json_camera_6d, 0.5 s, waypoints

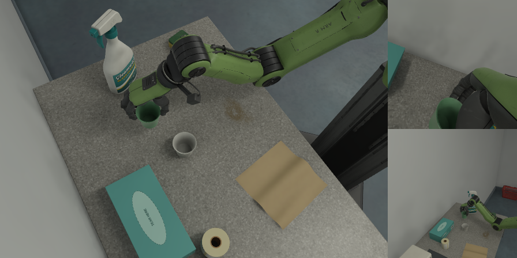R -115 -41 837, -4 44 90, -99 9 -9, 57, tips 15 12 124, 21 83 126, 4 84 125, -12 79 122. Camera 853, 4 -44 -90
{"arm": {"position": [-0.115, -0.041, 0.837], "rotation": [0.118, 0.894, -0.433, -0.992, 0.090, -0.086], "gripper": 0.057, "thumb": [0.015, 0.012, 0.124], "index": [0.021, 0.083, 0.126], "middle": [0.004, 0.084, 0.125], "ring": [-0.012, 0.079, 0.122]}}

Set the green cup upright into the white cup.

{"arm": {"position": [-0.031, 0.004, 0.814], "rotation": [0.345, 0.847, -0.404, -0.938, 0.297, -0.180], "gripper": 0.042, "thumb": [0.015, 0.015, 0.124], "index": [0.021, 0.082, 0.126], "middle": [0.004, 0.083, 0.125], "ring": [-0.012, 0.079, 0.122]}}
